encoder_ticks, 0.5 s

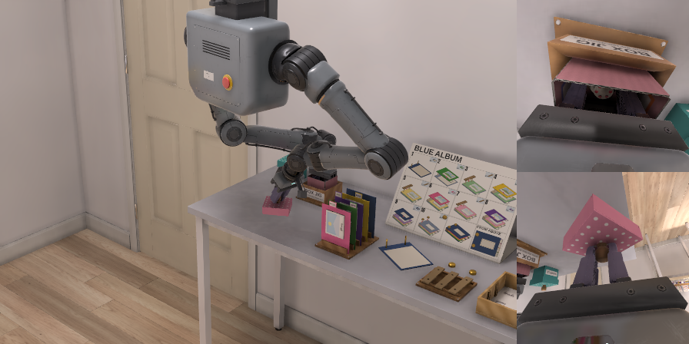R joints 22 51 -93 130 -20 -44 28, 126 -40 133, 2 52 -85, -100 3 0, 20. L joints 8 -6 -25 73 15 -82 20, 441 65 21, 0 0 -100, -17 99 0, 45. Torso joints 674. Base. Camera -1353 -1715 1185, 59 71 -39, 77 -64 0
2300,2631,984,3531,1819,1548,2367,20,2140,1980,1769,2875,2221,1112,2272,45,674,0,0,2048

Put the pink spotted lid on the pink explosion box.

2300,2632,985,3532,1819,1548,2368,10,2135,2006,1740,2983,2239,1016,2278,46,674,0,0,2048
